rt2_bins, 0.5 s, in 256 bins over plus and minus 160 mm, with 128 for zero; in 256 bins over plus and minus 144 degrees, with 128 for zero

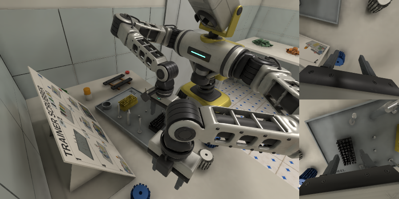R 331 40 72, 1 0 -100, 20 -98 0, 62. L 490 250 112, 0 0 -100, -22 98 0, 62. Base. Camera 664 355 511, -51 -60 -61, -79 61 7

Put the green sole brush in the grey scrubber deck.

0 153 38 143 129 123 114 0 128 128 128 128 128 128 111 128 128 128
